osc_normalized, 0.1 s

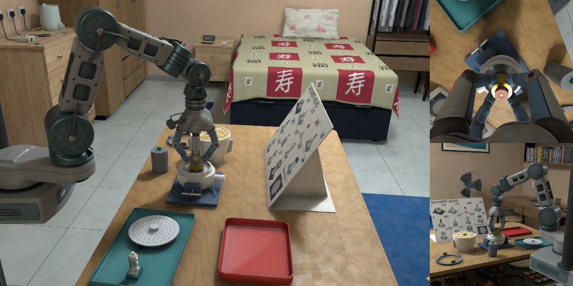R 546 97 114, 0 0 -100, 0 100 0, 34, tips 0 -26 157, 27 0 157, 0 28 157, -26 0 157. Base. Camera 554 -1037 675, 4 91 -41, 100 -4 1

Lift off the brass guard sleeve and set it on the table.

[0.000, 0.000, 0.021, 0.000, 0.000, 0.000, 0.76, 0.000, 0.000, 0.000, 0.000, 0.000, 0.000, 0.000, 0.000, 0.000, 0.000, 0.000, 0.000, 0.000, 0.000, 0.000]
